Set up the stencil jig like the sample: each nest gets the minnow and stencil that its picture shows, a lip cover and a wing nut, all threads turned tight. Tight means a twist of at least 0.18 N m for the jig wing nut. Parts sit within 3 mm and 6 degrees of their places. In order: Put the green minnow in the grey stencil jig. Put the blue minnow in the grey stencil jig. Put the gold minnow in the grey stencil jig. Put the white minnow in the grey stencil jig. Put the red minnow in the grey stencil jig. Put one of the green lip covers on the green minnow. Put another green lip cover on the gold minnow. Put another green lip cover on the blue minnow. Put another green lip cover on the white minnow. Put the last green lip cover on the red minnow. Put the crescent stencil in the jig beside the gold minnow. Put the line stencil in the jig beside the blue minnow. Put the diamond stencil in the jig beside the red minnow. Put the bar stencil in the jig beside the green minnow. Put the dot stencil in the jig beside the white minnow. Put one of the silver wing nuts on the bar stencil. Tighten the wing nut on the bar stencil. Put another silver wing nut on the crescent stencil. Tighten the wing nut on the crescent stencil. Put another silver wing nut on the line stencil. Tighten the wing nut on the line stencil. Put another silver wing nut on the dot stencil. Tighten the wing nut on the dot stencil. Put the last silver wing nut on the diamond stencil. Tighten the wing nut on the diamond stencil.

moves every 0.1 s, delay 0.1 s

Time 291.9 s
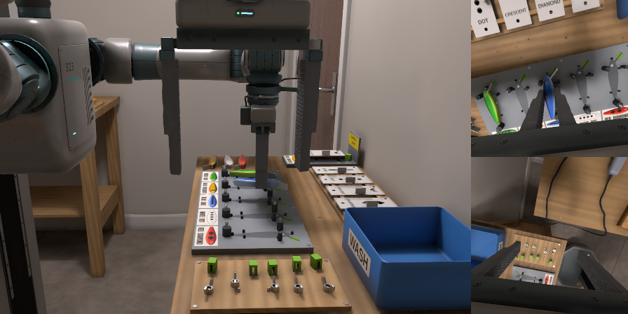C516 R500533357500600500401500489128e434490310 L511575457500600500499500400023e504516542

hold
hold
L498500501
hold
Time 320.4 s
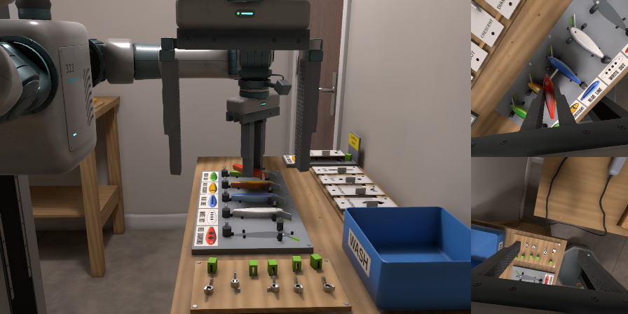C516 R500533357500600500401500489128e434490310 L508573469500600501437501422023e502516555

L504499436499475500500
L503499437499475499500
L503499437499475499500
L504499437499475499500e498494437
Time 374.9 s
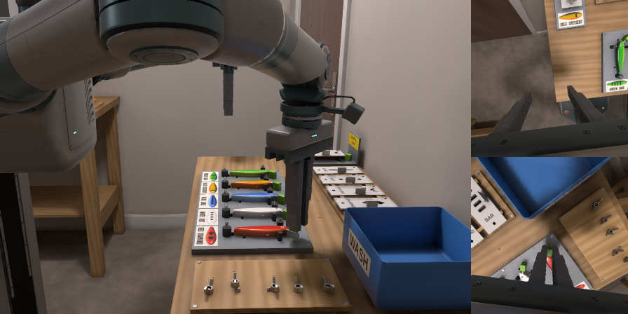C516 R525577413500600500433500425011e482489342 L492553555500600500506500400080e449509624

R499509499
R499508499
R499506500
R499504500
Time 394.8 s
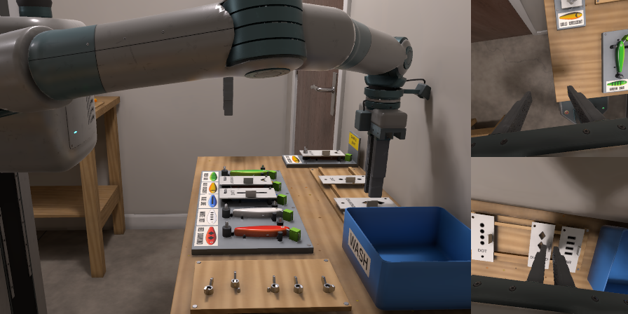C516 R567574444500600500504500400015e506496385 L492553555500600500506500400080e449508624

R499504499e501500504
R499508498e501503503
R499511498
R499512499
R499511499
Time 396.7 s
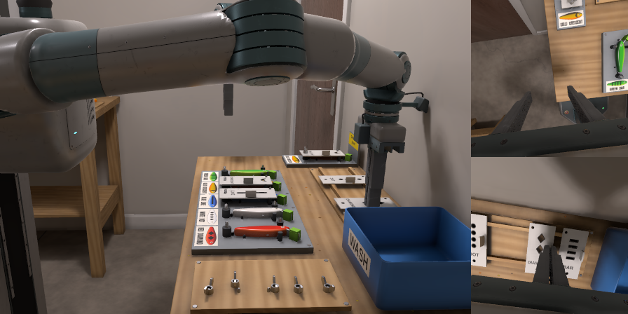C516 R567580444500600500505500400003e506499386 L492553555500600500506500400080e449509624

R470472484
R455478475
R445486469
R439495466e474488445
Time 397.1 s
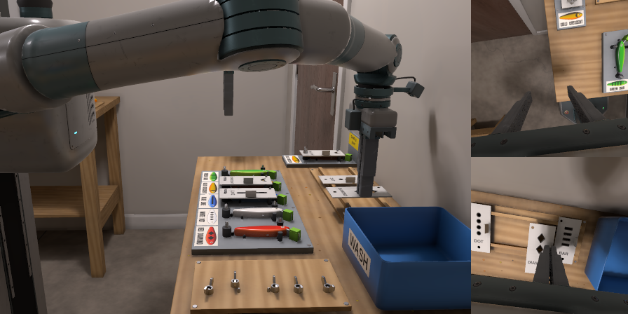C516 R560572440501600500505500400003e503493377 L492553555500600500506500400080e449509624

R437498465500501501500
R436499465
R435500465
R435500465e467498452
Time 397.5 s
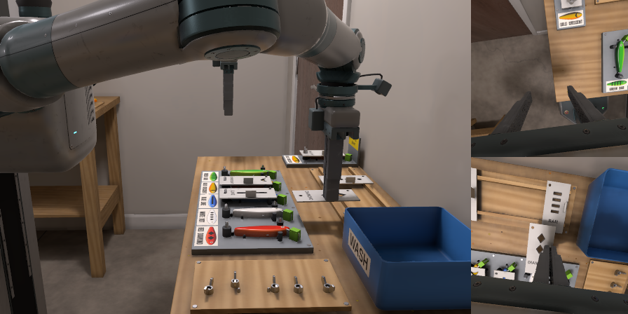C516 R540571429501600500504500400003e494489359 L492553555500600500506500400080e449509624

R436500465e465499453
R438500466e465500457
R442501468e466502461
R455505476
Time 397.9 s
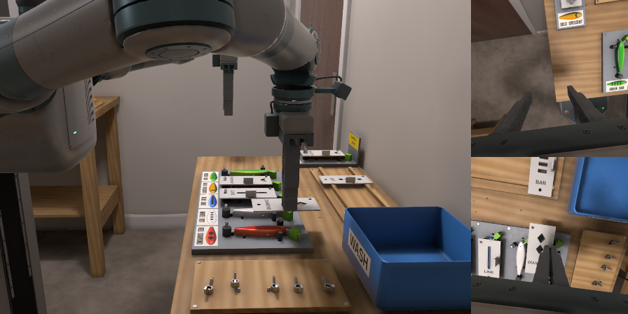C516 R520571418501600500504500400003e482488342 L492553555500600500506500400080e449509624

R470508484
R484508492
hold
hold
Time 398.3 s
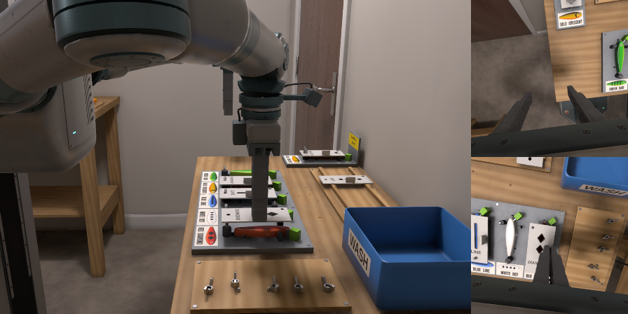C516 R508573411500600500504500400003e475490335 L492553555500600500506500400080e449509624

R498500499
hold
hold
R499501500
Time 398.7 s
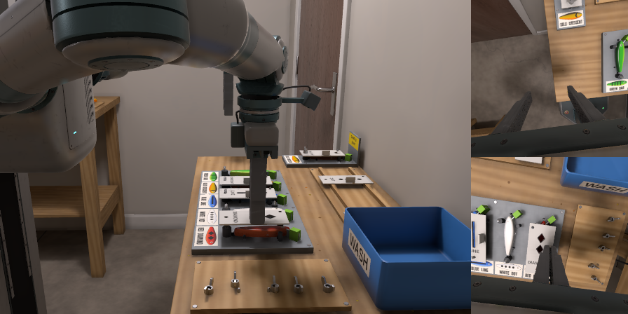C516 R507574411500600500504500400003e475490334 L492553555500600500506500400080e449509624

R499504500
R499506500
R499507499
R499506499
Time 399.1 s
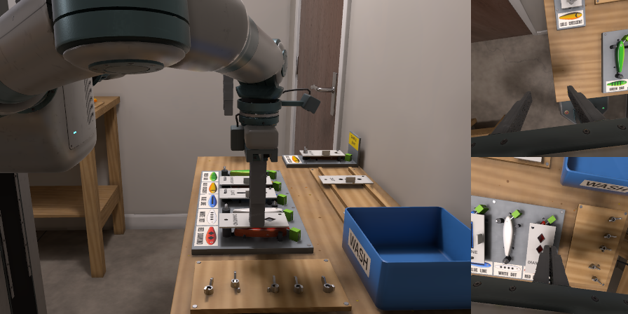C516 R507575411500600500504500400003e475491334 L492553555500600500506500400080e449509624

R499506500
R499507500
R499508500
R499504499
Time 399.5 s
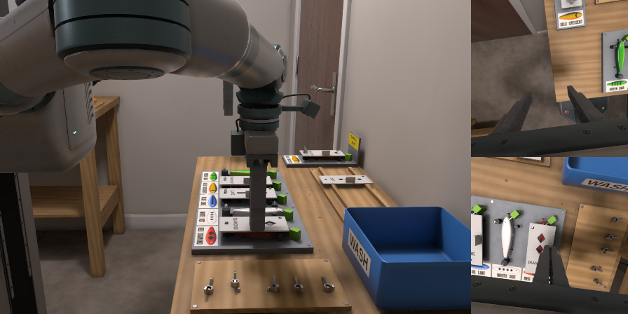C516 R507577411500600500504500400003e475492334 L492553555500600500506500400080e449509624

hold
hold
R499500499500500500512
hold
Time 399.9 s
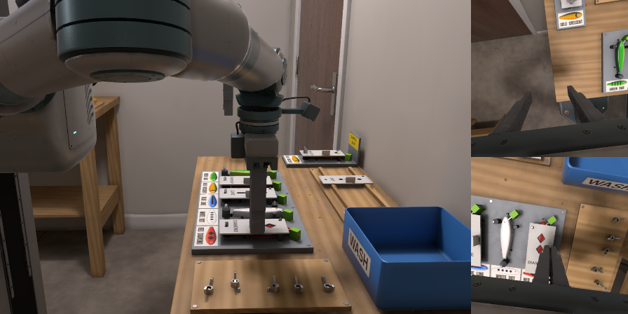C516 R508578411500600500504500400004e476492334 L492553555500600500506500400080e449509624

hold
R499499500
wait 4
R499499501
hold
hold
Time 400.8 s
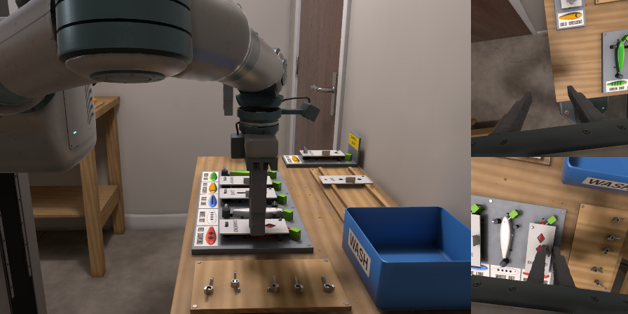C516 R507578411500600500504500400015e476493334 L492553555500600500506500400080e449509624

R499499500
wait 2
R499492499
R501485500
R512479503
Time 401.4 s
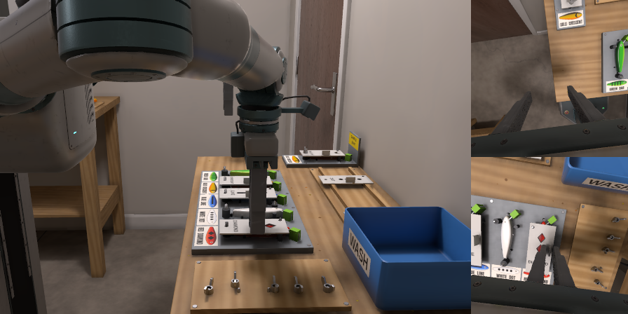C516 R507577411500600500504500400015e476492334 L492553555500600500506500400080e449509624

R525478506e509488512
R542483510e518490521
R554490513e525493529
R561496515
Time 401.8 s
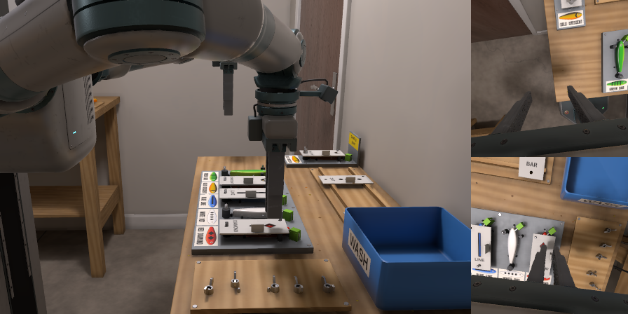C516 R517571413500600500504500400015e478489337 L492553555500600500506500400080e449509624

R563498515
R564499515
R564499515
R564499515e530506544
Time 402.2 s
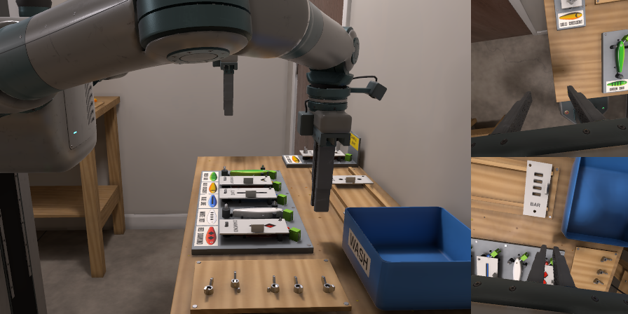C516 R538570419499600500504500400015e487489349 L492553555500600500506500400080e449509624

R563500515e529508546
R561501515e527509547
R556504513e525513546
R541508510e519514536
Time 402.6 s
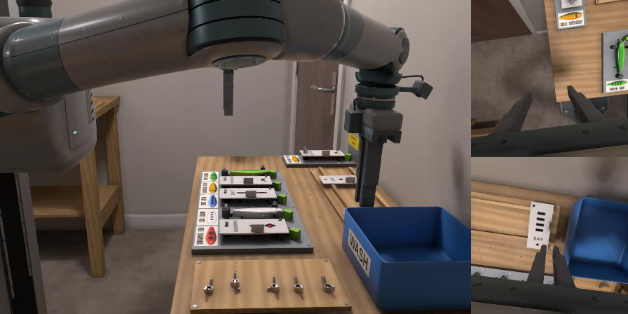C516 R559570424499600500504500400015e497491363 L492553555500600500506500400080e449508624

R525512505e512513523
R512510502
hold
hold
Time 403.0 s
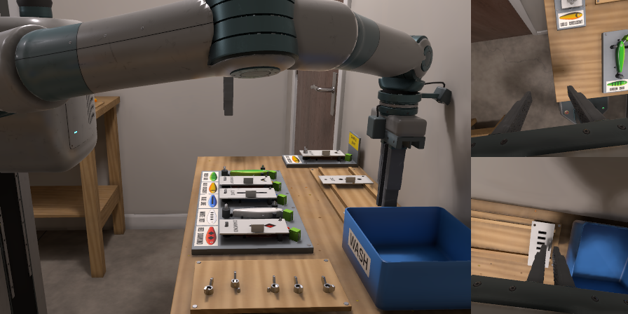C516 R568574426500600500504500400015e502495372 L492553555500600500506500400080e449508624

hold
hold
R499504499
R500508499
R500512499
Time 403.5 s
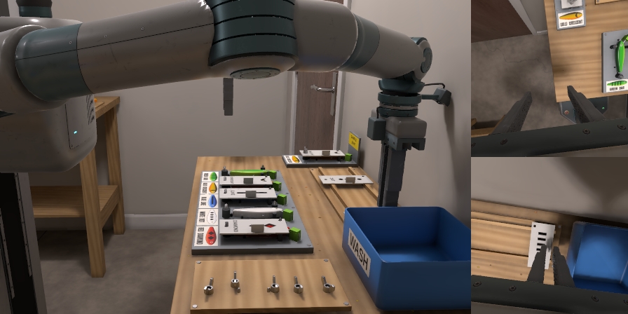C516 R568574426500600500504500400015e502495373 L492553555500600500506500400080e449508624

R500513500
R499511500
R499509499
R499505499
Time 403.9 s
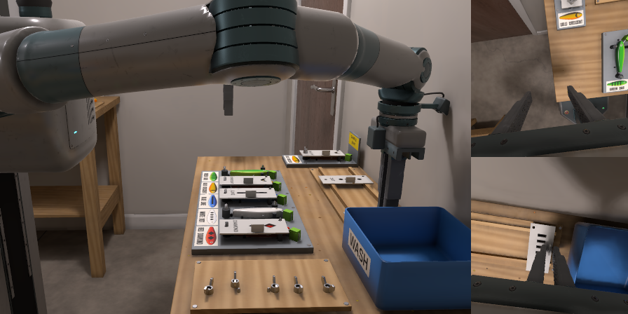C516 R568579426500600500504500400015e502498373 L492553555500600500506500400080e449508624

R499503499
hold
hold
R499499499500500500485
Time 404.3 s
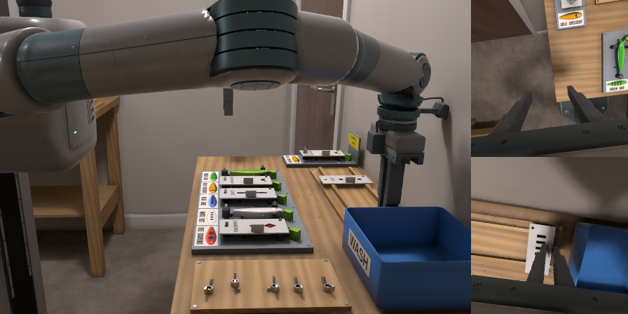C516 R568580426500600500504500400015e502499373 L492553555500600500506500400080e449508624

hold
hold
hold
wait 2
R498492500
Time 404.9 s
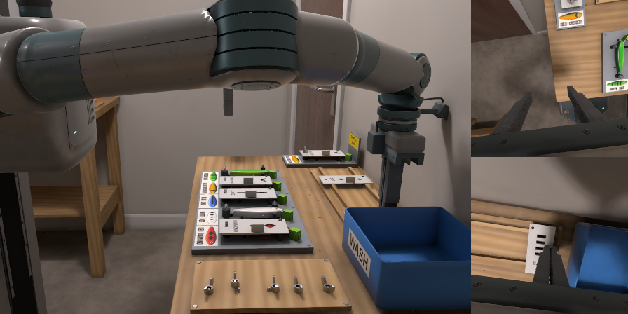C516 R568580426500600500504500400003e502499373 L492553555500600500506500400080e449508624

R496483502
R488475511
R477472522
R465478534
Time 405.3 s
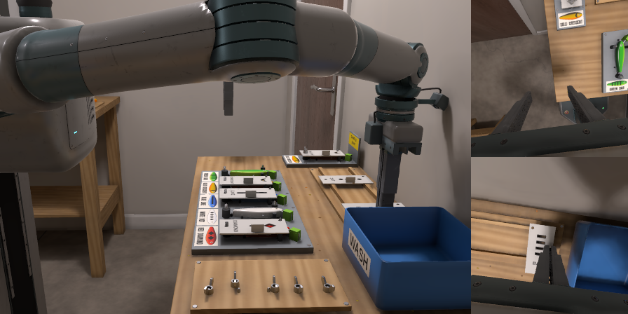C516 R566575428500600500504500400003e502496373 L492553555500600500506500400080e449508624

R457486543e499483508
R452494548
R450498549
R449500549
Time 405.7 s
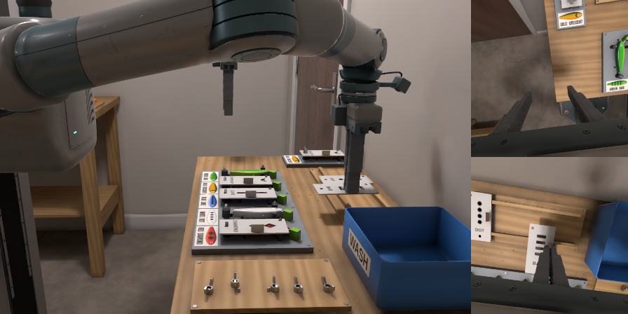C516 R553571442501600499504499400003e501490375 L492553555500600500506500400080e449509624

R449499550
R450499550
R450499550e506492529
R450499549e506491533
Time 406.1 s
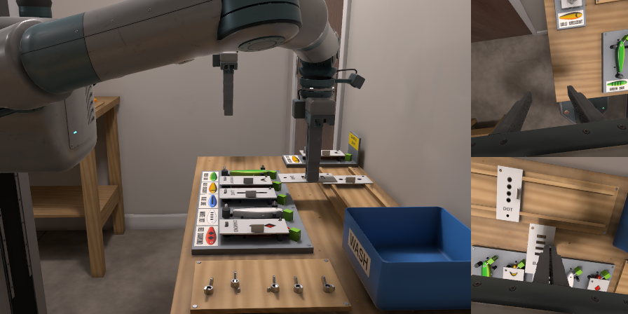C516 R536571459501600499504499400003e503487381 L492553555500600500506500400080e449509624

R449499549e505490536
R449499549
R450499549
R452500548
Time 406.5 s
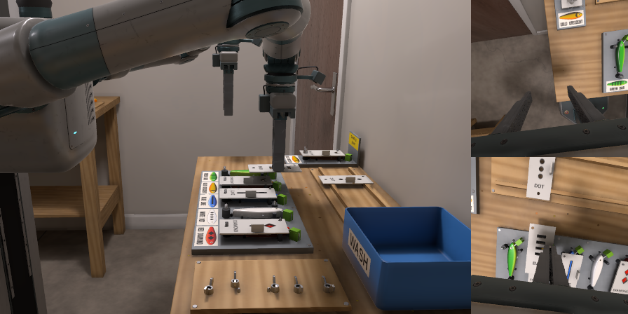C516 R520571476500600500504499400003e504484393 L492553555500600500506500400080e449509624

R455501544
R465504534501500500500
R476507522
R487507511
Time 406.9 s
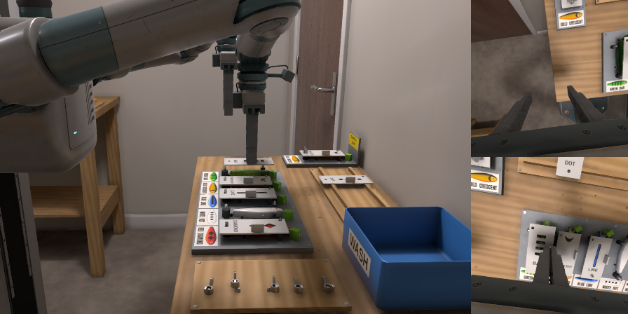C516 R506572489501600500504499400003e505482406 L492553555500600500506500400080e449509624

hold
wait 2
R499499499
hold
hold
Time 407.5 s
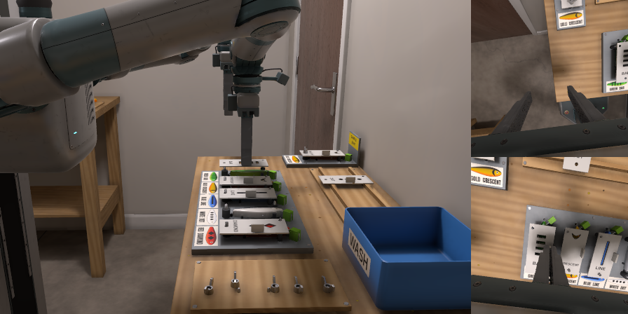C516 R504573491500600500504500400003e506483409 L492553555500600500506500400080e449509624

hold
R500499498
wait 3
R499502499
R499504499
R499506499
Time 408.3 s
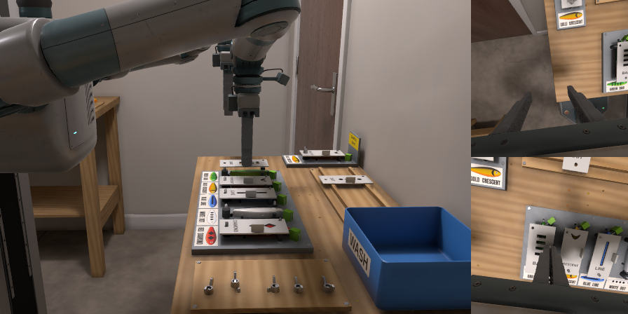C516 R505574491500600500504500400003e506483409 L492553555500600500506500400080e449509624

R499506499e501502503
R499506499
R499506499
R499506499
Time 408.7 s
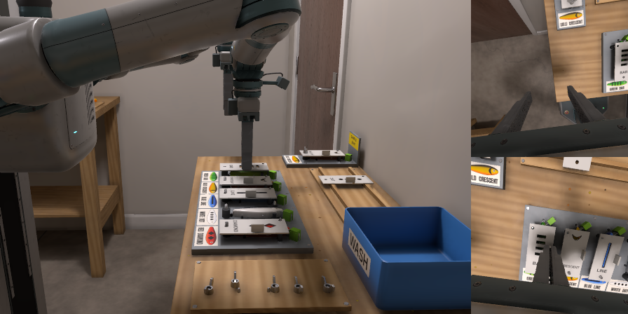C516 R505576491500600500504500400003e506484409 L492553555500600500506500400080e449508624

R499505499
hold
hold
hold
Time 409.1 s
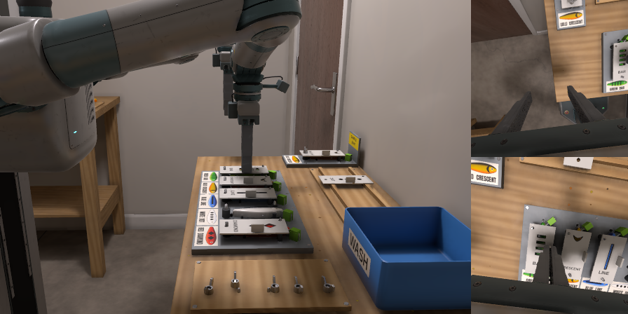C516 R505578491500600500504500400003e506485410 L492553555500600500506500400080e449508624

R499499499500500500512
hold
hold
hold
R499493499
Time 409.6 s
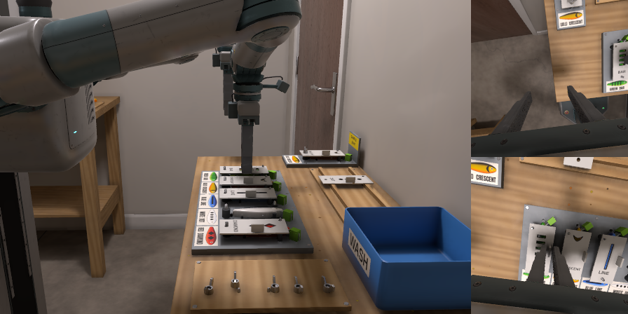C516 R505578491500600500504500400015e506485410 L492553555500600500506500400080e449508624

R501486499
R512479497
R526477494
R543483492
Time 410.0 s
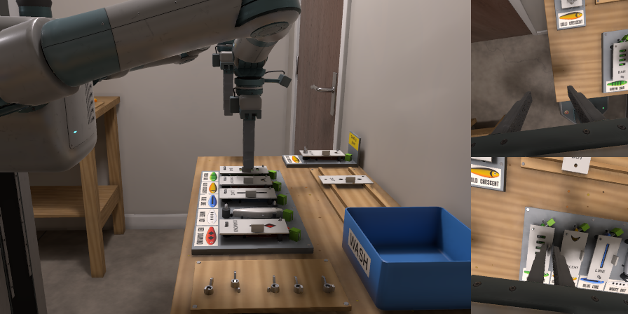C516 R507574491500600500504500400015e506483409 L492553555500600500506500400080e449508624

R554490489
R561496487e503512497
R564498487e503512500
R565499487
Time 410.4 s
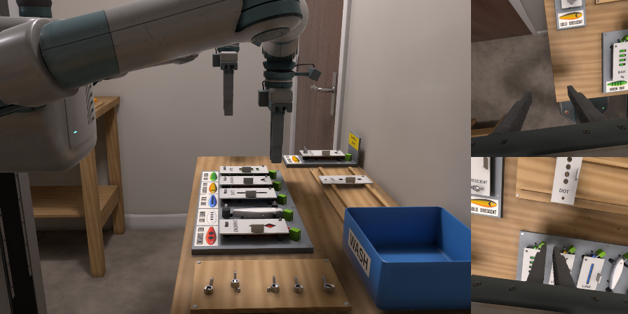C516 R525570488499600500504500400015e506485406 L492553555500600500506500400080e449508624

R565499487
R565500487
R564500487
R562501488
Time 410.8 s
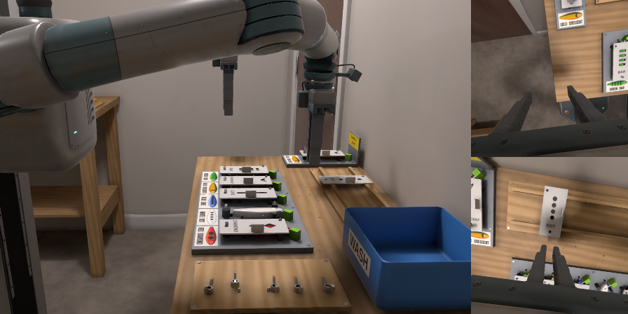C516 R546570484499600500504500400015e507490408 L492553555500600500506500400080e449508624

R556503489
R541508491
R525511494
R512509497
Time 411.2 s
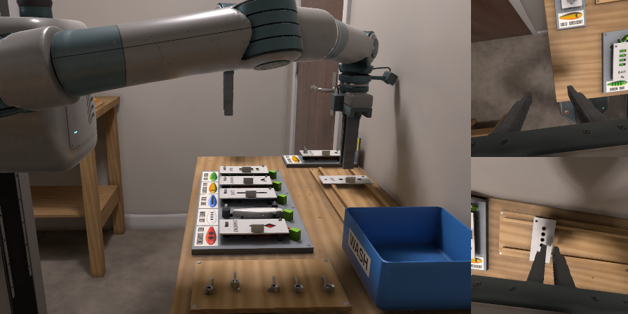C516 R564572481499600500504500400015e509496415 L492553555500600500506500400080e449508624

R504505499
hold
R499500499
hold
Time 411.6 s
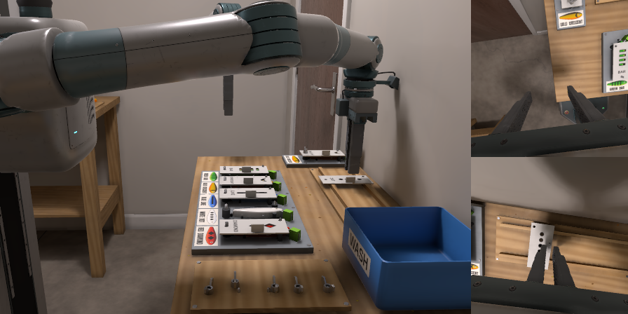C516 R566574481500600500504500400015e509498417 L492553555500600500506500400080e449508624

hold
R498503499
R498508500
R498512500
R498513499
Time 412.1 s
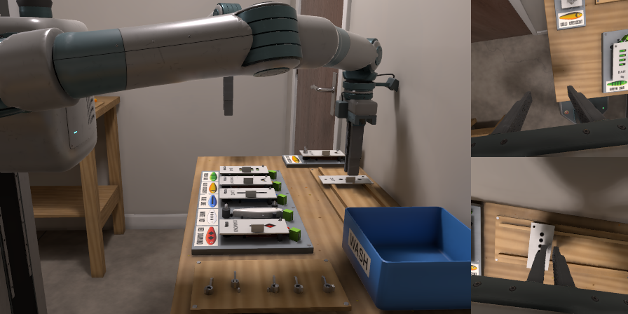C516 R566576481500600500504500400015e509499417 L492553555500600500506500400080e449508624

R499511499
R499508499
R499505499
hold
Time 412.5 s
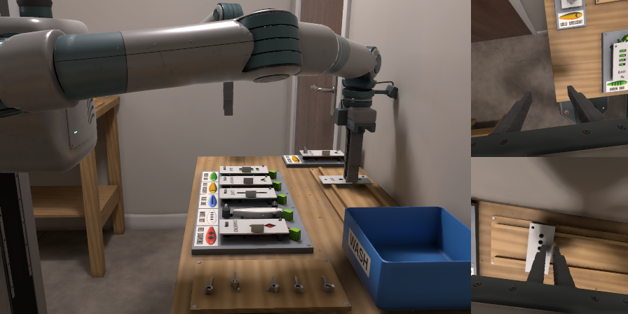C516 R566580481500600500504500400015e509501417 L492553555500600500506500400080e449508624

hold
hold
R499499499500500500485
hold
hold
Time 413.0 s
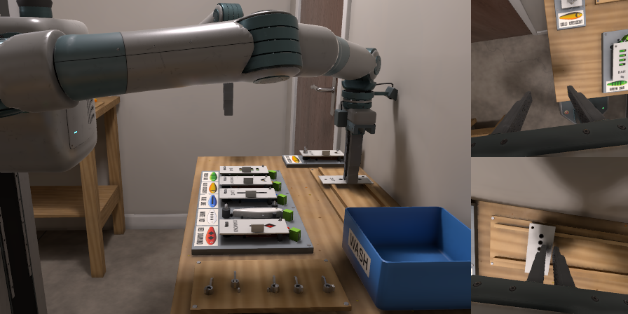C516 R566580481500600500504500400010e509502417 L492553555500600500506500400080e449508624

hold
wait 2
R498492499
R496484497
R487475490e498481486
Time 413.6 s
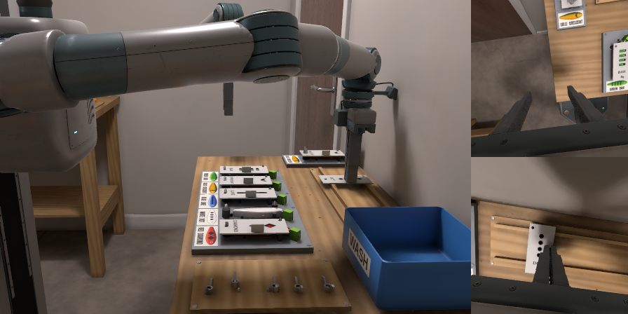C516 R566579481500600500504500400003e509502417 L492553555500600500506500400080e449508624

R476471480
R463477469
R454486461
R449494456
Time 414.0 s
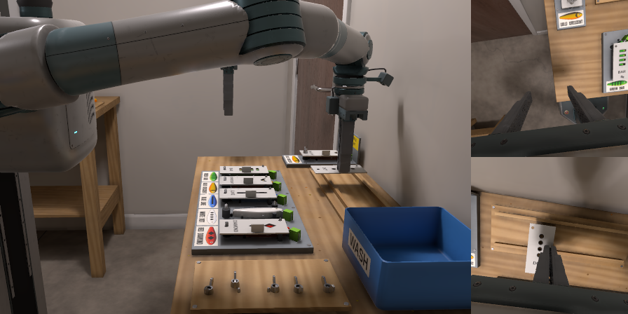C516 R558571474501600500504500400003e508494408 L492553555500600500506500400080e449508624

R446497454
R446499454e485488442
R445499454
R445499454
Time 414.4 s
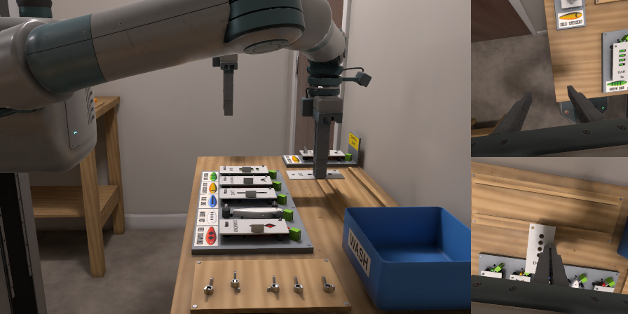C516 R541571460501600500504500400003e504488386 L492553555500600500506500400080e449509624

R445499455
R445500454
R445500454e475496450
R447501456e474497453
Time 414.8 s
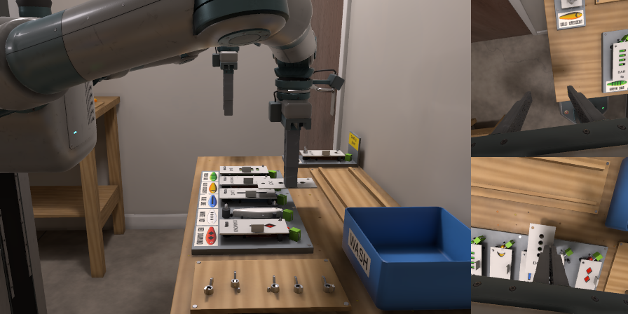C516 R524571445501600500504500400003e497486368 L492553555500600500506500400080e449509624

R452501460e475498458
R463505469
R475508480
R487507489
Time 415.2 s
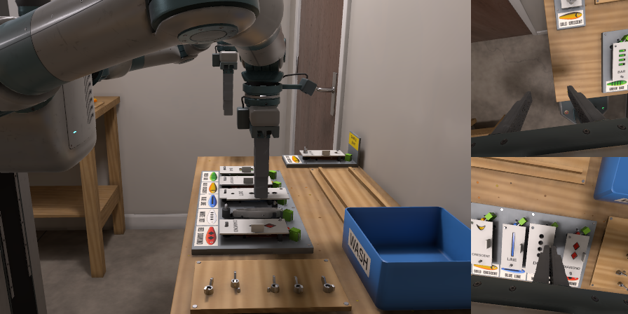C516 R509571433501600500504500400003e489485353 L492553555500600500506500400080e449508624

hold
R497501498
R498500499
hold
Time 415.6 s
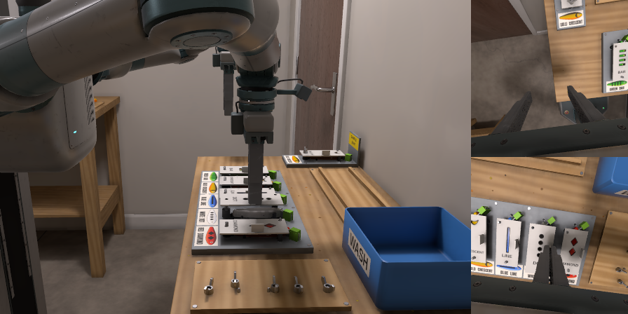C516 R507573431500600500504500400003e488486351 L492553555500600500506500400080e449508624

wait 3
R499499500
hold
hold
R499502500
R499505500
R498507500
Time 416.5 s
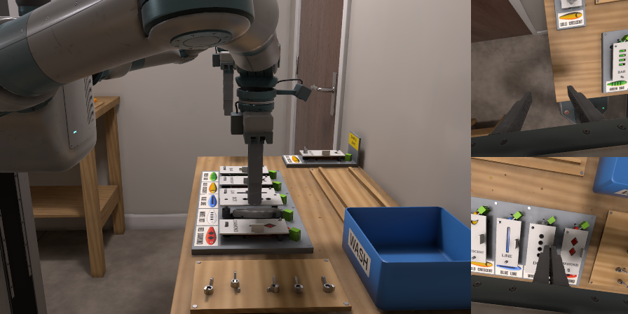C516 R507573431500600500504500400003e488486351 L492553555500600500506500400080e449508624

R498507500
R499506500
R499506500
R499505499
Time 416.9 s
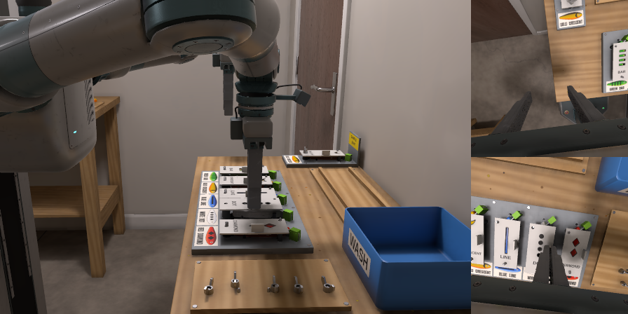C516 R507576431500600500504500400003e488487351 L492553555500600500506500400080e449508624

R499505499
hold
hold
hold
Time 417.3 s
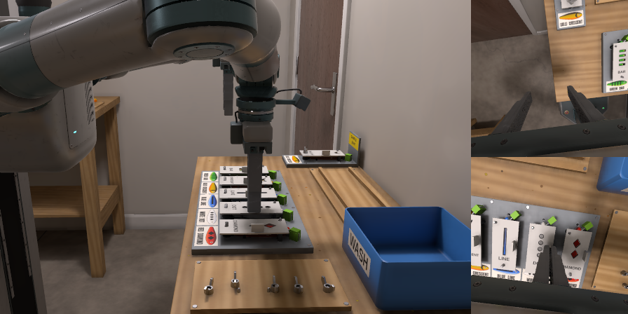C516 R507578431500600500504500400003e489489351 L492553555500600500506500400080e449508624

hold
R499500500500500500512
hold
hold
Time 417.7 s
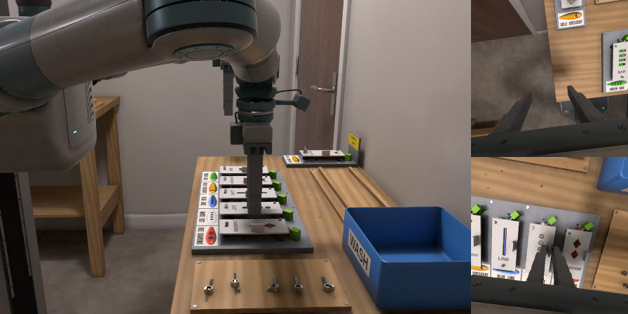C516 R507578431500600500504500400015e489489351 L492553555500600500506500400080e449508624

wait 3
R499491499
R500484497500501500500
R504481488500507499500
R508484478500514500500e485493482
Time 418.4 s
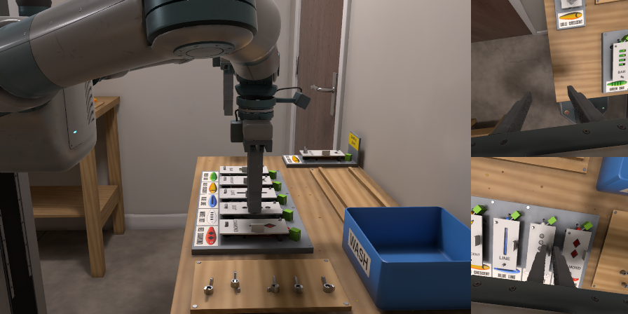C516 R507576431500600500504500400015e488488351 L492553555500600500506500400080e449508624

R513490468500520500500e482497478
R515495462500523500500e480501475
R517498459500524500500e479504473
R516499458500524500500e479506474
